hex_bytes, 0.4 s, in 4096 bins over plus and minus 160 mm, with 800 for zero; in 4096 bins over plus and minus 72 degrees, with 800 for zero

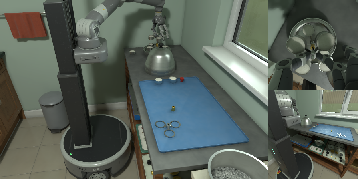R 204 555 1774, 0 100 0, 67 0 -74, 15, tips 0 -21 175, 30 95 176, 0 17 177, -30 95 176. Base. Camera 1508, -1 54 84, 100 2 0

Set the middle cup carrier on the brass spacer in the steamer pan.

7FD802824800800800FF9800800800800800800800800800800800800800800800
